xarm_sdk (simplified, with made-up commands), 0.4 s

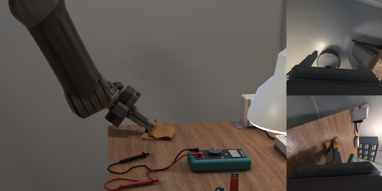R 442 -574 777, -30 -77 -57, -25 -51 82, 4. L 593 -69 961, 0 0 -100, 0 -100 0, 110. Camera -834 -280 1190, 95 -20 -24, -21 -98 0
right.set_servo_cartesian([441.5, -573.8, 777.2, 124.6, -2.5, -22.8])
right.set_gripper_position(27)
left.set_servo_cartesian([592.6, -68.7, 961.1, -179.9, 0.2, 0.1])
left.set_gripper_position(850)

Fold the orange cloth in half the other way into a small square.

right.set_servo_cartesian([447.4, -561.6, 785.9, 124.6, -2.5, -22.8])
right.set_gripper_position(143)
left.set_servo_cartesian([592.5, -68.8, 961.2, -180.0, 0.1, 0.1])
